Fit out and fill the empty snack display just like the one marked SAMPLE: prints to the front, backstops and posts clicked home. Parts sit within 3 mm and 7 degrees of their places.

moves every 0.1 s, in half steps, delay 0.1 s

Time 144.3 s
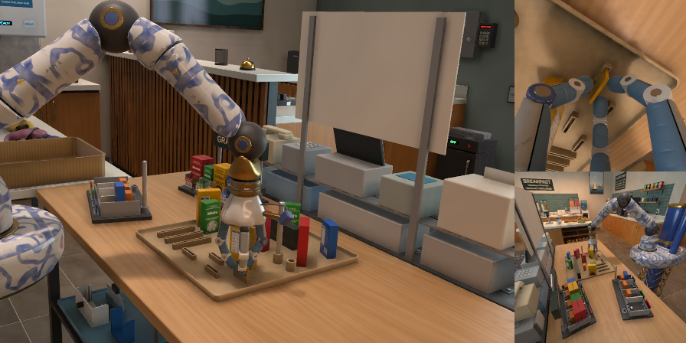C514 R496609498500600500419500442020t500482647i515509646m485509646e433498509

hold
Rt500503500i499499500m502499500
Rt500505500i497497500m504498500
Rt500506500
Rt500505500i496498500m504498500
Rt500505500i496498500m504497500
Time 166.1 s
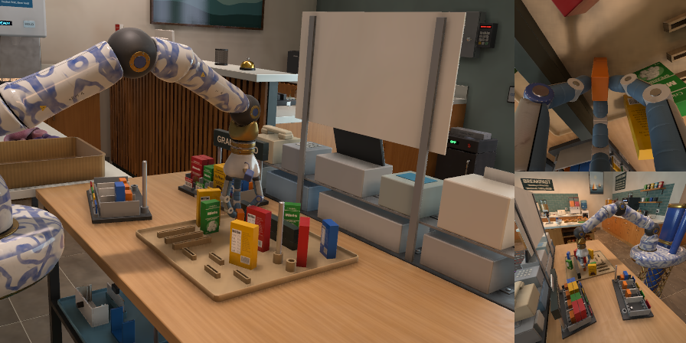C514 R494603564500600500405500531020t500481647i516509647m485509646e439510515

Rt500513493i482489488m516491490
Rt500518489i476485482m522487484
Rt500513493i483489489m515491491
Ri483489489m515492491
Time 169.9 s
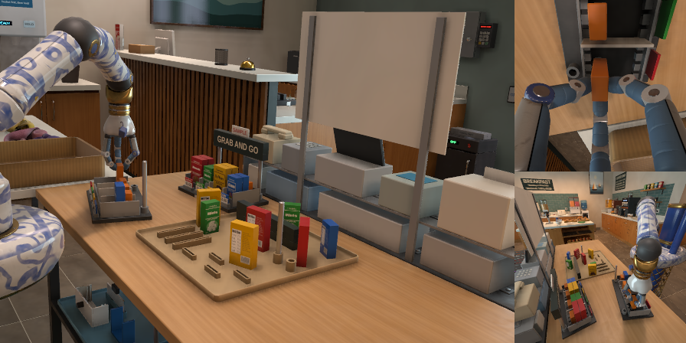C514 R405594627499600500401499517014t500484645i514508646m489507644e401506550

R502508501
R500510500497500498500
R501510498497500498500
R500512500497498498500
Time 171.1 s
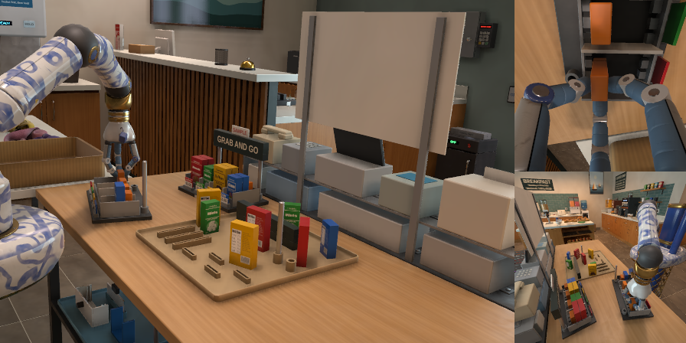C514 R405599627502600497401503515015t500483645i514507646m489506644e399510553

R501508498t501518491m514492492
R501510498
R500510500
hold
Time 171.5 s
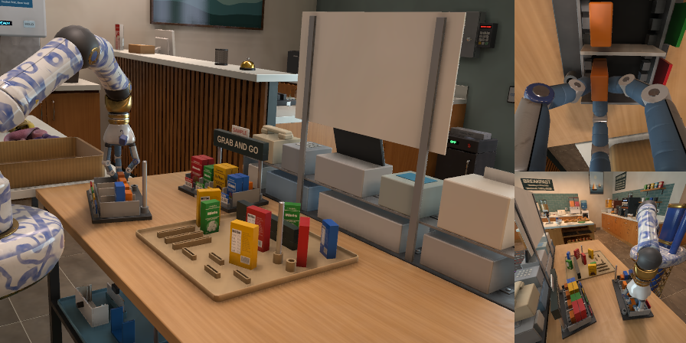C514 R405601627502600497401503515015t500483645i514507646m489506644e400511553

R500498500t501520488i478482482m517490489
hold
hold
Rt501520489
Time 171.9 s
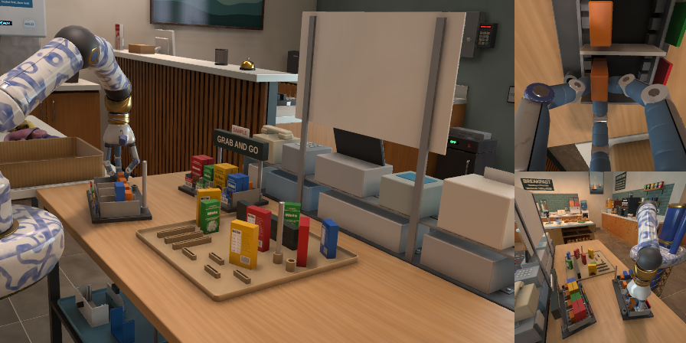C514 R405601627502600497401503515014t500483645i514507645m489506644e400511553

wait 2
R500508500t501518490i480483485m513492492
R501514498
R501520498t501519490i479482484m515491492
R501526498t501521488i476481481m518489489
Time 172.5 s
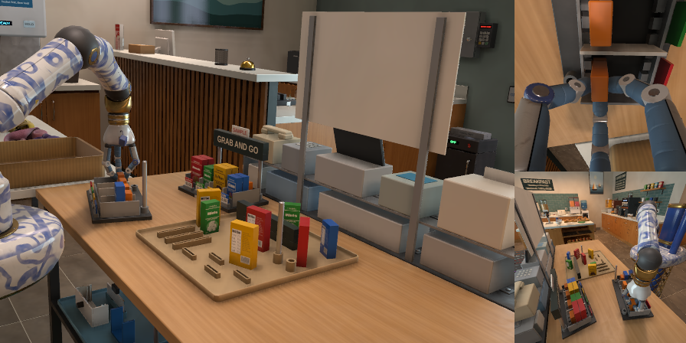C514 R405601627503600497401503515014t500483645i514507645m489506644e400511553

R501526498t500522488i472484479m525486481
R501522498t500523487i471484478m526485480
R501510498
R501498498
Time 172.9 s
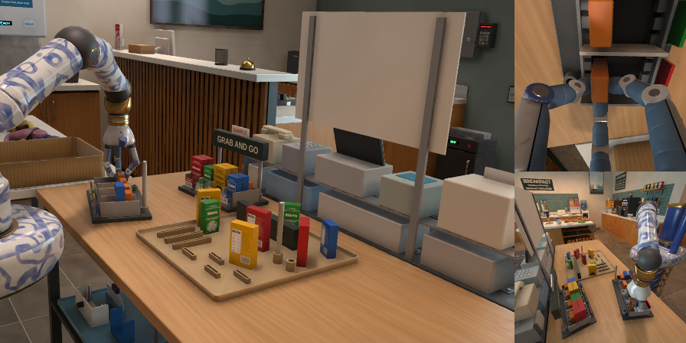C514 R405602627503600498401503515013t500484645i513508645m489506644e400511553

R501498498
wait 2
R500496500
hold
R500494500
hold
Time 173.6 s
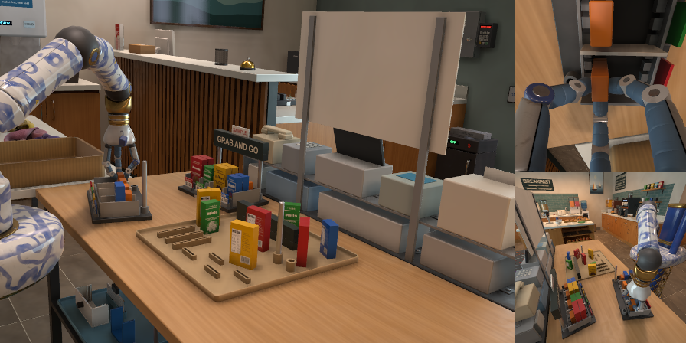C514 R405601627502600497401503515014t500484645i513508645m489507644e400511553

hold
R500498500
hold
hold
hold
R500500500
hold
hold
hold
Rt500516492i478487486m519489487
Rt500505498i493496497m506496497
Rt500499500i501500500m499500500
Rt500499500i501501500m499501500
Rt500499499i501501499m499501499
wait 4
R502468497500502500500
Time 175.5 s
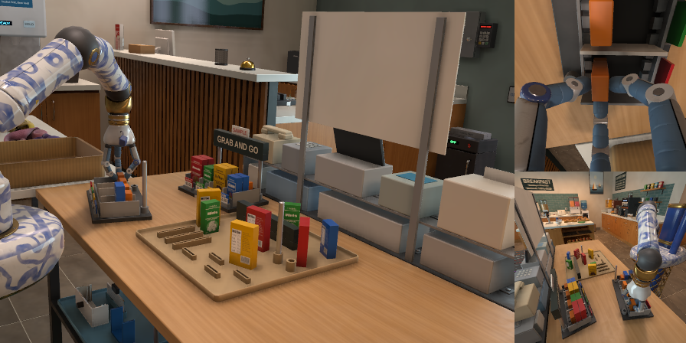C514 R405601627502600497401503515019t500481645i516510645m487508644e400511553

R511440491499510502500i499499500
R541426472497534501500
R572434452494560501500t500499501i502501501m497501502
R594448438493578503500t500498501m495502502
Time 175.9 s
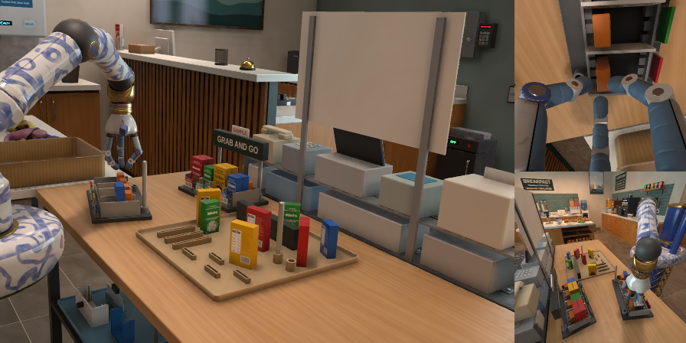C514 R407593625502600497402502521019t500481645i516509645m487508644e400506550

R603462432494586505500t500498502i503502501
R607472430493590507500t500498501m496502501
R608480428494590508500
R608486428495588507500
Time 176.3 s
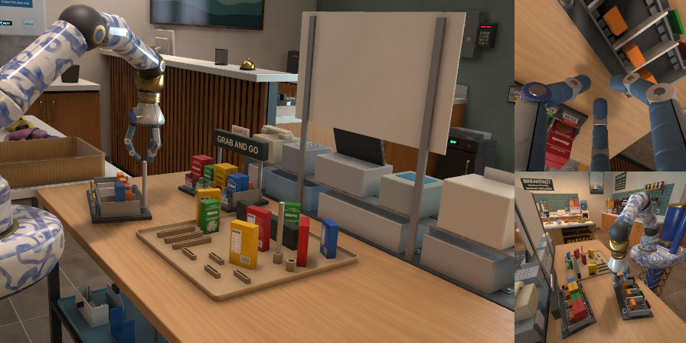C514 R429583610495600493435502576026t500479646i518511646m483510646e408500541

R607488426495590507500i501500500
R606490427498590506500
R606494427500588507500
R606496427503588507500
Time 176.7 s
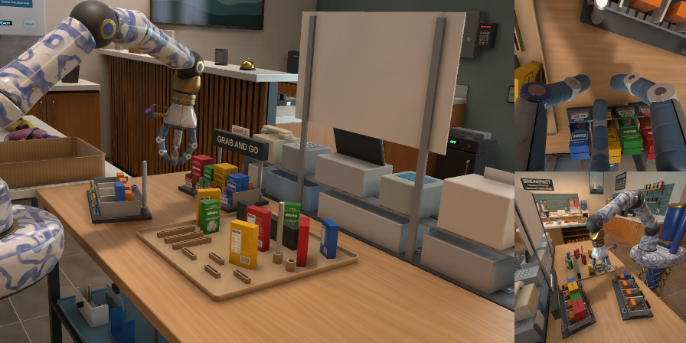C514 R451580595486599498496502600027t500478646i519511646m481511646e416498532

R606498427503590507500
R604498426504588505500
R604498426504588505500
R604500426505590503500
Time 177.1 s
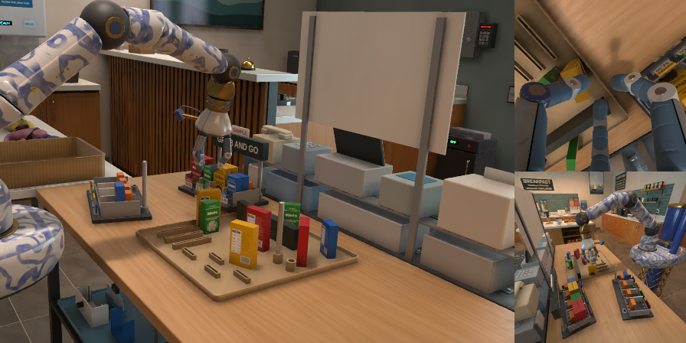C514 R473580580483598510557501582028t500478646i519511646m481511646e424498523

R604502426505590503500
R604502426506590502500
R602504427506588499500
R600502428507588497500
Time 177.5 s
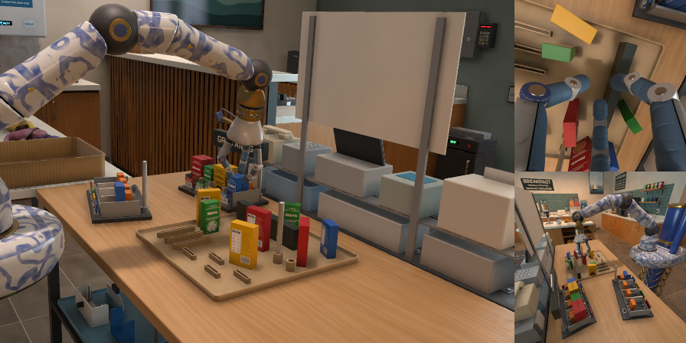C514 R493580567490597521593502537028t500478646i519511646m481511646e431500515

R600504428507588497500
R603506428507590497500
R601508431506588495500
R601512431505590493500
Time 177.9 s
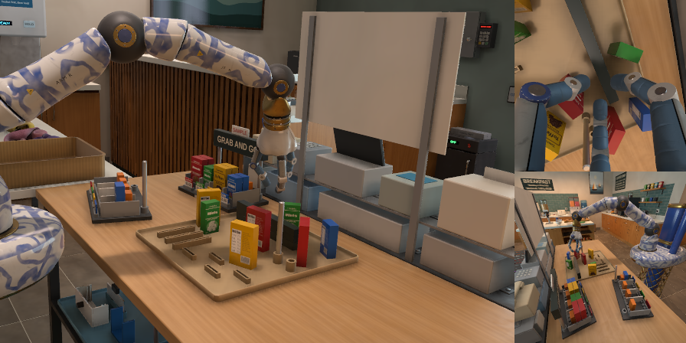C514 R517581550508596528594502465028t500478646i519511646m481511646e436504511

R601514431503590492500
R599520434501586491500
R589528442501578491500
R562536463500554493500
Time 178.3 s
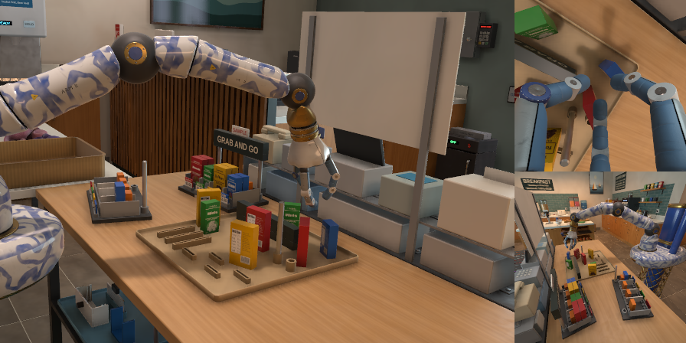C514 R539584534527594518553501415028t500478646i519511646m481511646e443514510

R532540481501528496500
R512526494499512497500
hold
R501500503
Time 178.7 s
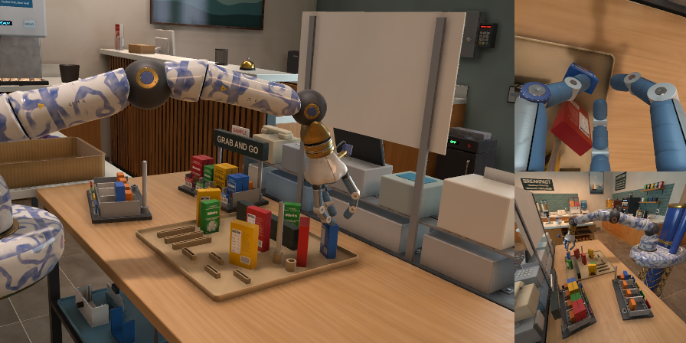C514 R548590528533594511529501404028t500478646i519511646m481511646e447524510

hold
hold
Rt500487500i494497500m505497500
Rt500480502
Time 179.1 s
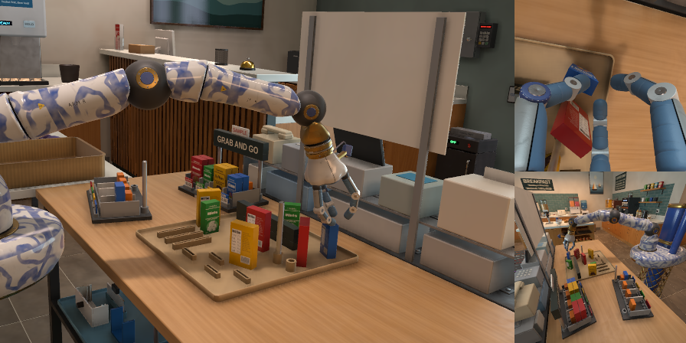C514 R548591529534593510528500404028t500478646i519511646m481511646e447525510

Rt500479502
Rt500479500
Rt500481498
hold
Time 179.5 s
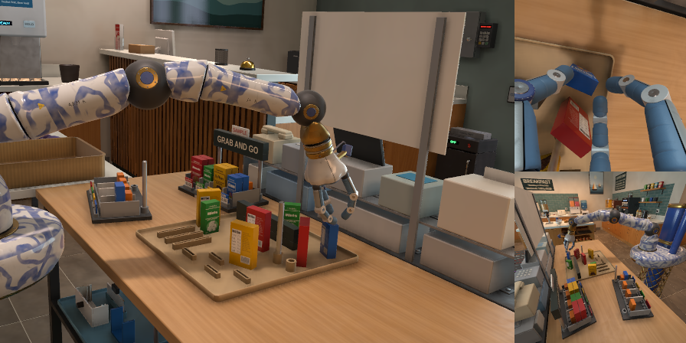C514 R548591529534593510528500404035t500455648i513508646m486508646e447524510

Rt500493499
Rt500498500
Rm500500501
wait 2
R495518497
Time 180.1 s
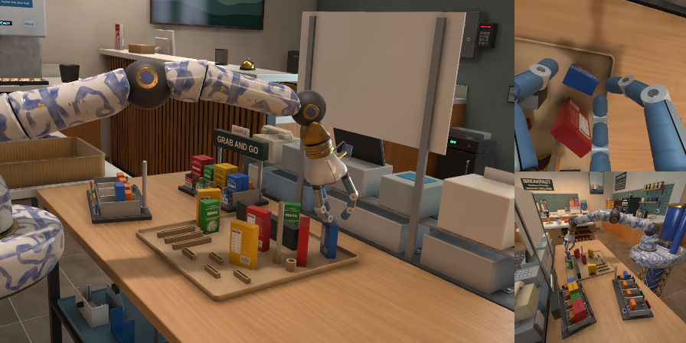C514 R548591529534593510528500404044t500442646i513508646m486508647e447524510

R493534495
R495534497
R498526499
R498514499
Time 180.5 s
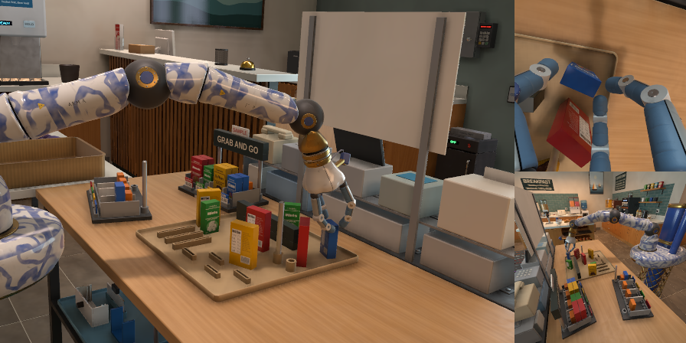C514 R547595528534593510528500404044t500442646i513508646m486508647e447524511

hold
hold
hold
Rt500513500i494496500m507496499
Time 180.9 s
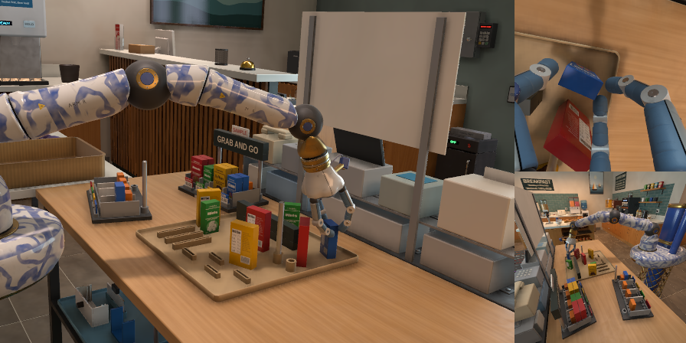C514 R547598528534593510528500404044t500442646i513508646m486508647e447525511

hold
Rm506497500
Rt500507500i496497500m504497500
Rt500510500i494496499m505495499
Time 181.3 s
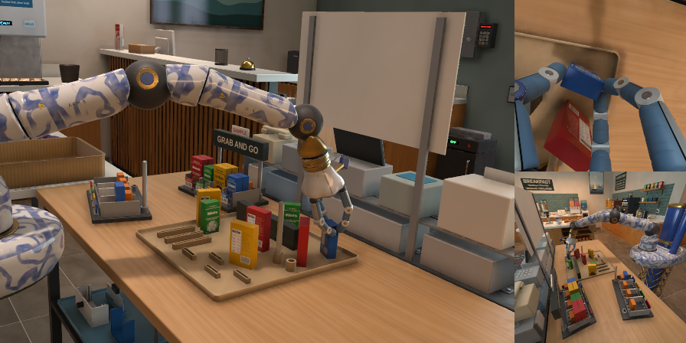C514 R547598528534593510528500404032t500451647i509506647m491506647e447525511

Rt500513499i493494498m507494498
Rt500515498i492492496m507492496
Rt500517497i492491494m507490494
Rt500519496i493490493m505490494
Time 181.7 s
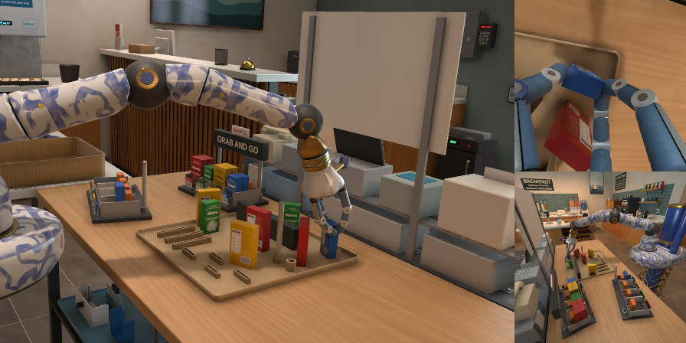C514 R547598528534593510528500404028t500453647i507506648m493506648e447525511

hold
hold
hold
R497470501
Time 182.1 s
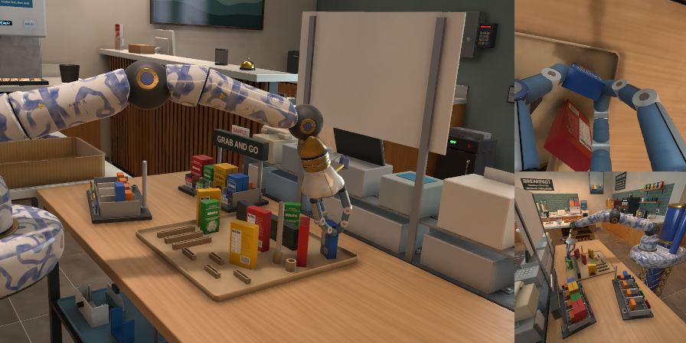C514 R547598528534593510528500404027t500454647i507506647m493506647e447525511

R494438501500498500500
R486406500500496500500
R477386501500492500500
R464378507500484500500
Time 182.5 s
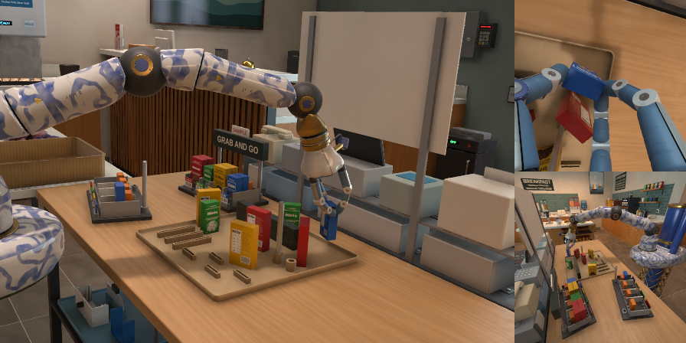C514 R545583528534593511530500405027t500454647i507506647m492506647e445519511

R452382510500476500500
R431394518499462502500
R414412526499448502500
R397444536499434502500
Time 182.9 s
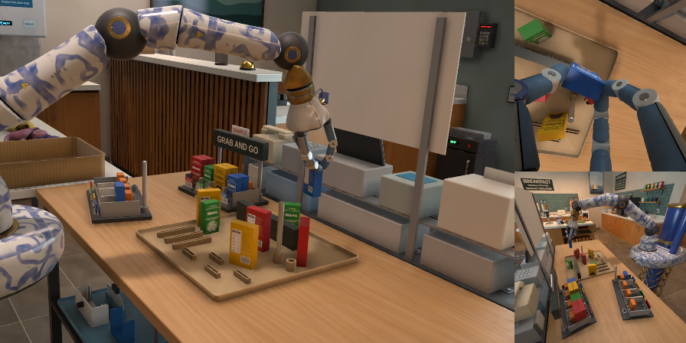C514 R533560531532593518550500414027t500454647i507506647m492506647e435502509

R387472544501424503500
R382490547501420503500
R379496548501418503500
R381500549501418503500
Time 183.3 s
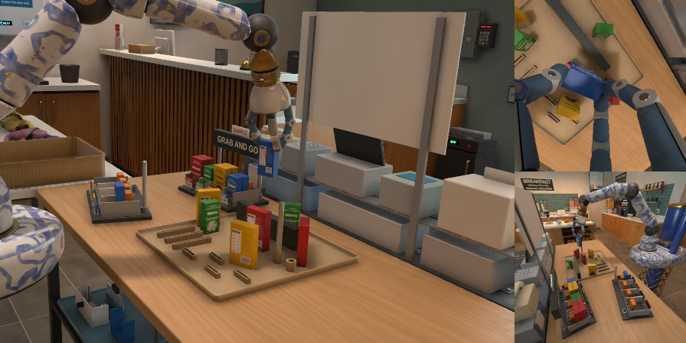C514 R512555540521593530584499446027t500454647i507506647m492506647e421486504

R383500550501418503500
R380500551499416502500
R380500551499416502500
R380500551499416504500
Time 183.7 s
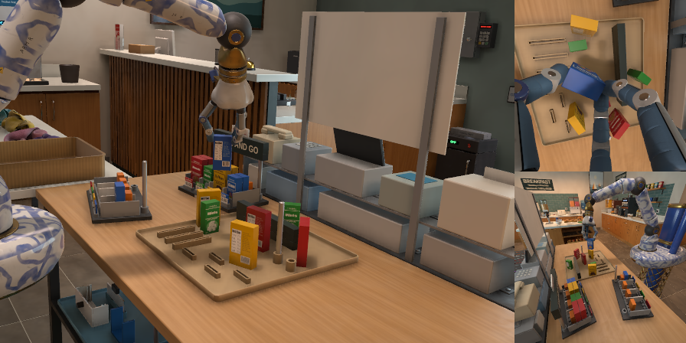C514 R487555550501593536600498502027t500454647i507506647m492506647e412479501

R379502552499414504500
R380502554501416503500
R380504554501416503500
R379506552501416503500
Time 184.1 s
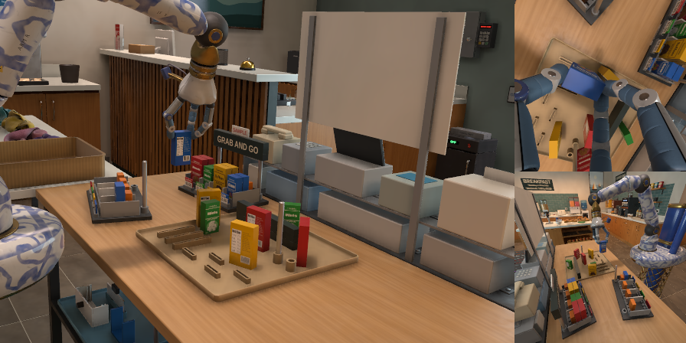C514 R458555562479594528576499564027t500454647i507506647m492506647e407477502

R380508554500418500500
R378512554500418500500
R378516554499418502500
R383524550501420503500
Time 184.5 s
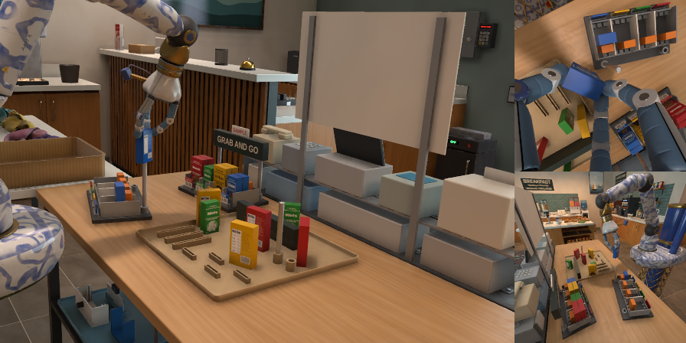C514 R433557573467594510526499596027t500454647i507506647m492506647e403476507

R385534550501422503500
R397550543502432501500
R417566535500446500500
R452572520500468500500e503522541
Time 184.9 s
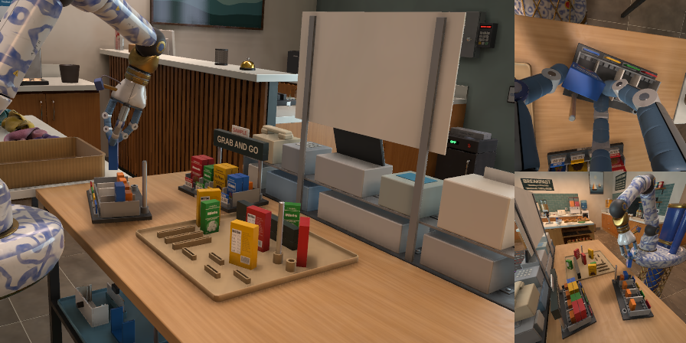C514 R410566582466594492474499597027t500454647i507506647m492506647e402479516

R483568507e507518529
R498560499
R501550498
R501528498
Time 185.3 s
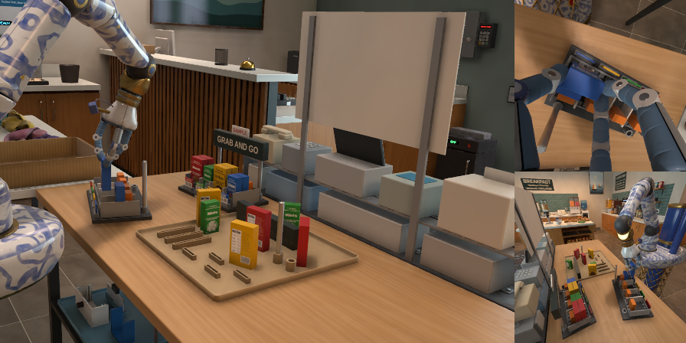C514 R406580584467594488465499594027t500454647i507506647m492506647e404483523

hold
hold
hold
R503504499493500503500
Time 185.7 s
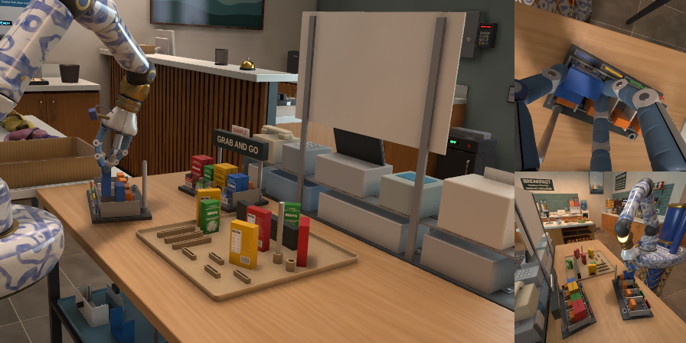C514 R406583583467594489465499594027t500454647i507506647m492506647e405484524

R504508498488502504500
R504516498485502504500
R507522497487502505500
R507532500
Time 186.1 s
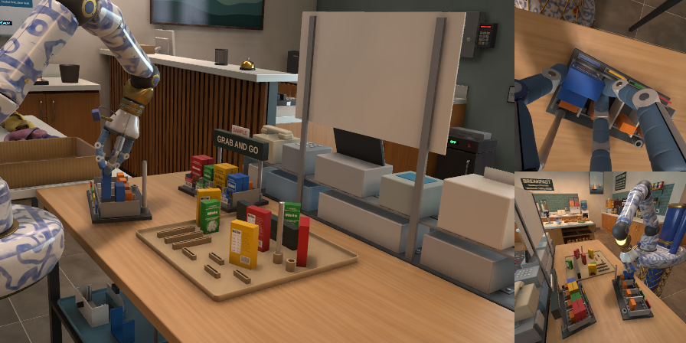C514 R407584583465592483466505594027t500454647i507506647m492506647e406487528

R508538503497500501500
R506538502t500501500i500497500m500497500
R504536501t500502500i501495499m499495499
R503530499t500503500i501493499m498493499
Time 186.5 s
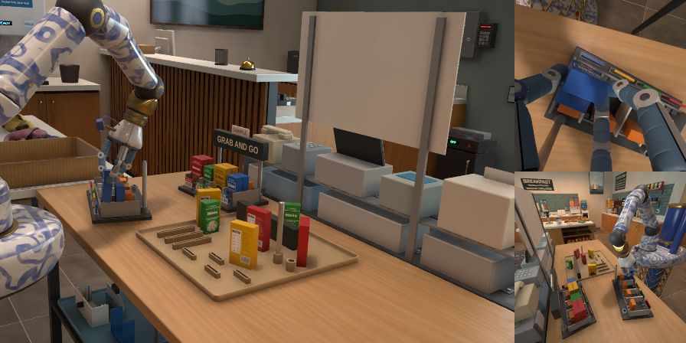C514 R409592584463591479466508594028t500453647i507507647m493506647e409492532

R501524498t500507499i500490497m499491498
R501514498t500510499i499490497m499491498
Rt500514498i496490495m501493497
hold
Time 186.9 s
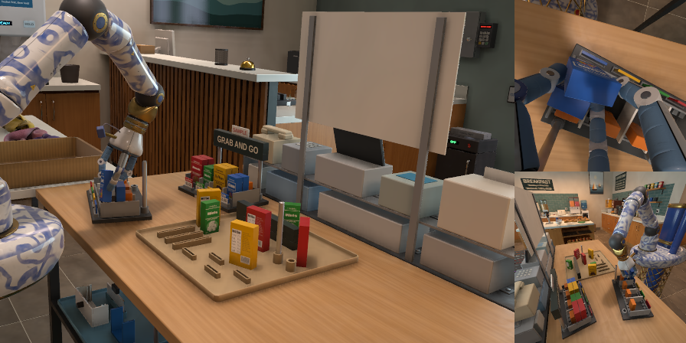C514 R409595584463591479466508594029t500452647i510505648m492499646e411494533

hold
hold
Rt500503500i494497498m501512504
Rt500505500i491495496m500515504
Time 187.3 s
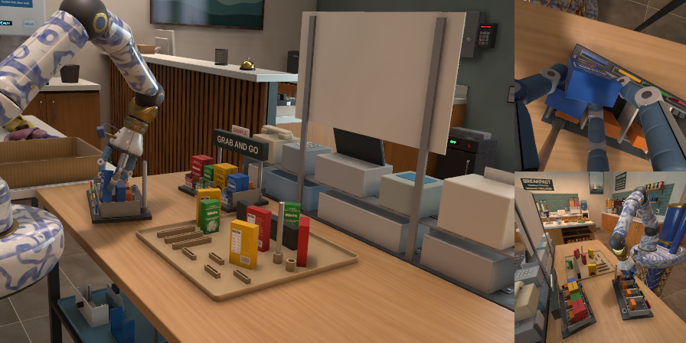C514 R409595584464591479466508594028t500453647i510506648m493498644e411494533

R497498498t500506500i489493495m500515504
R492490494t500507500i489491495m501512502
R494476484503502499500t500509500i491487494m501499500
R500462471507504500500t500511499i495485494m501492498
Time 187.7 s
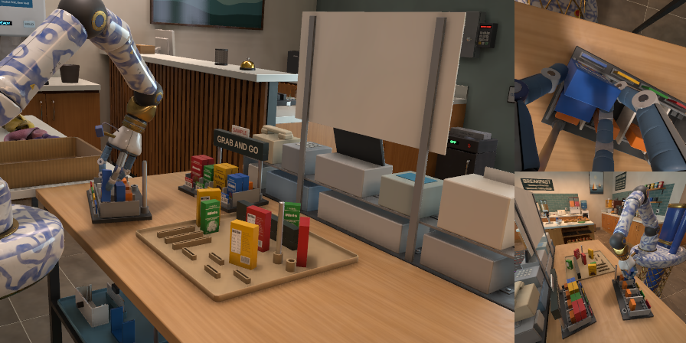C514 R408594583464591479466508594032t500453647i503507646m492516650e410493533

R515468450514508497500
R533488428521512498500t500504499i507498501m502491497
R544504419527514497500t500507498i510498501
R547516418525512495500t500510496i512496500
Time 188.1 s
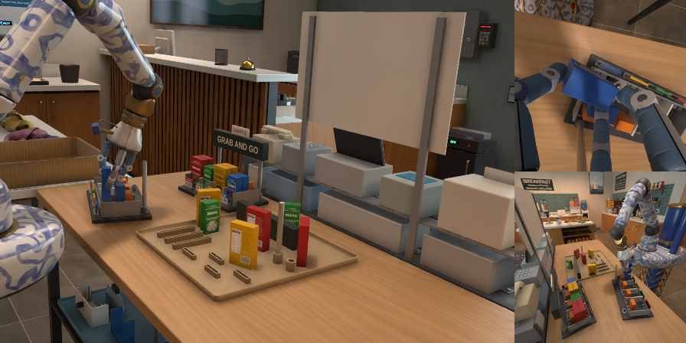C514 R411590573464593490472499596029t500452648i504505647m491508649e408484520

R537532436518510495500t500512496i509493499m502497499
R524550461511506498500t500511496i501490496m501499499
R516558480t500509499i494488495
R511554491
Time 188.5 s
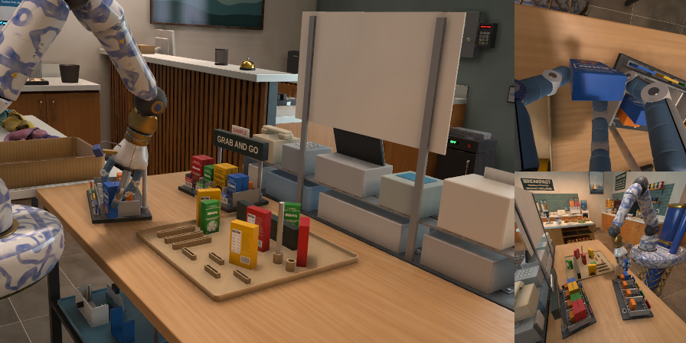C514 R419597561466594507478485597031t500457645i519507649m493503647e410480509

R505536496
R501516498
hold
hold
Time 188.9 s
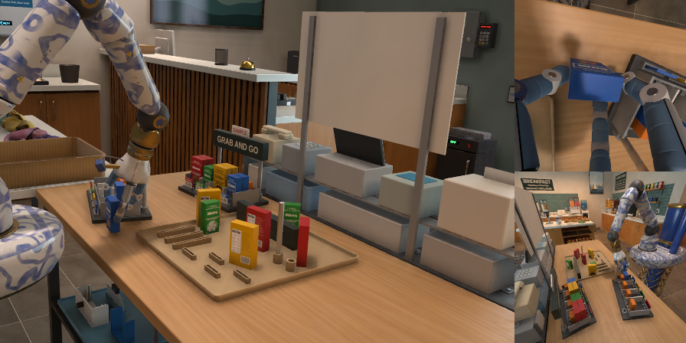C514 R420605559466594507478485596031t500456646i517506648m494503646e415484511

hold
R500502500498500499500
R500506500496500499500
R499508502494500498500
R502506501496500499500
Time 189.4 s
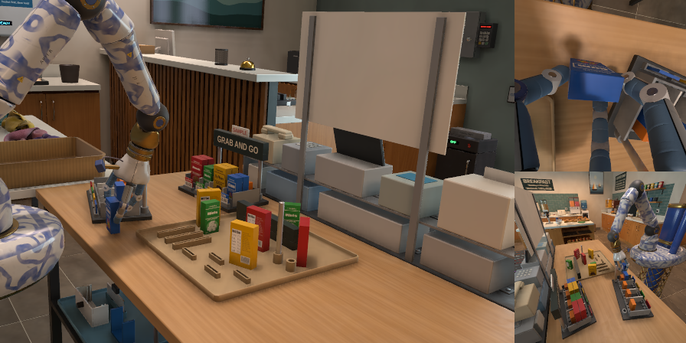C514 R420606559467594505478487597031t500456646i517506648m494503646e415484512

R500506500
R500506500
R500506500
R500504500
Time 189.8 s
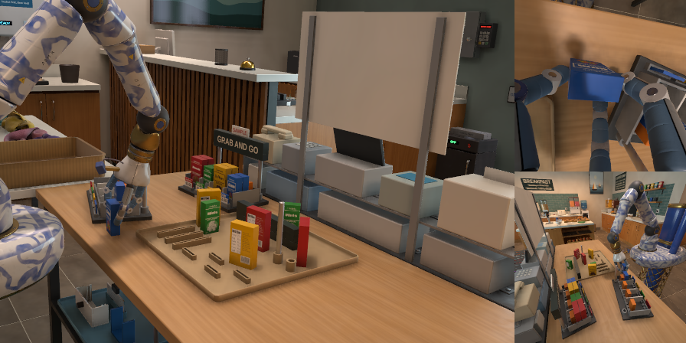C514 R420607560467594504478488597031t500456646i517506648m494503646e415485514

R501506498
R500500500
R500498500t500498502m499501501
hold
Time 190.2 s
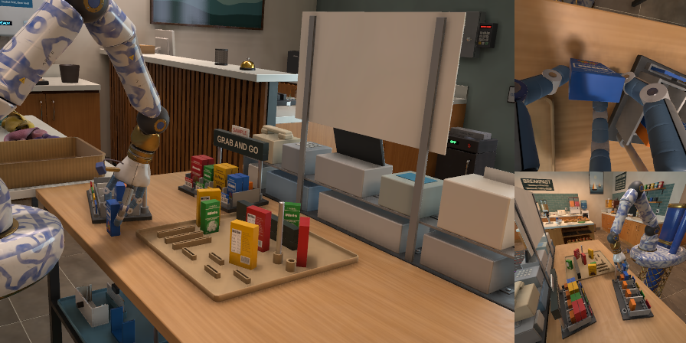C514 R420607560467594504478489597031t500456646i517507648m494503646e416485514

Rt500498503
Rt500503502
Rt500508500
R499500497500500500500t500493500i507504500m493504500
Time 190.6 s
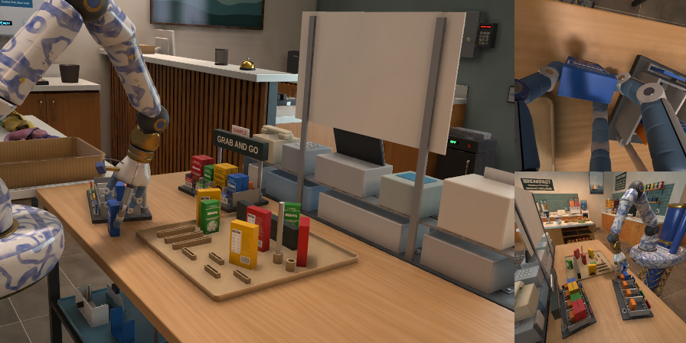C514 R420607560467594503478489597033t500449649i514502647m493504647e416485514

Rt500486498i507504499
R500502500t500480497i507504499m493504500
Rt500492498i508506500m493504499
Rt500504500i505506501m492504500
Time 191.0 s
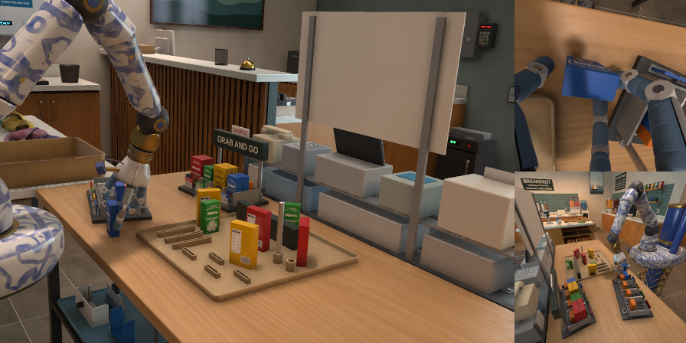C514 R420607559467594503478489597050t500437647i520505646m487508647e416485514

Rt500511500i502505501m491505500
Rt500509500i500504500
Rt500505500i499502500
Rt500503500i499502500m499501500
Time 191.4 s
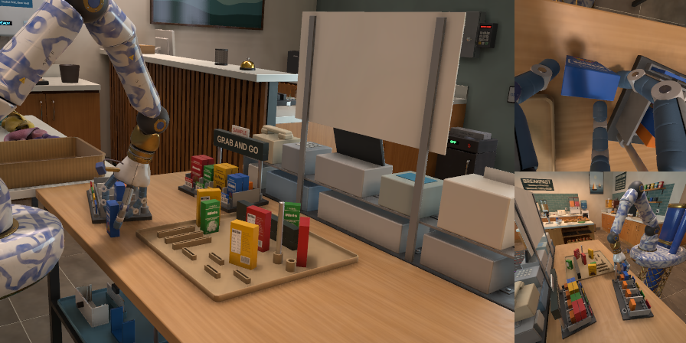C514 R420607559467594503478489597056t500444646i524512646m478513646e416485514

hold
hold
R500470500
R500440500
R497412501501498496500
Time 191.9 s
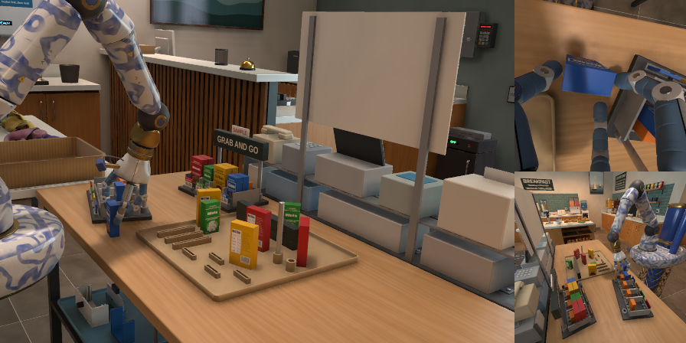C514 R420603559467594503478489597056t500446647i523513646m477513646e415484513

R493404500501490488500
R479434495498474467500
R470476491499462448500
R472508495501468457500
